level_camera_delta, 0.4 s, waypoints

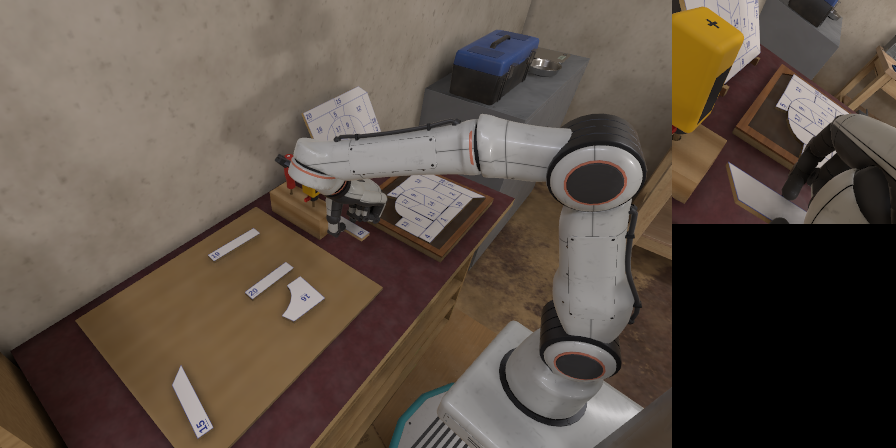R 35 642 693, -3 100 0, 68 2 73, 11, tips 25 44 155, 25 89 156, 9 64 89, -15 61 79, -31 59 72. Base. Camera 744, 1 67 74, 100 -1 0

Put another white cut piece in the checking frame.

R617500542500552499489t501512495i502489495m500500500r500501500l501500500 B500500500
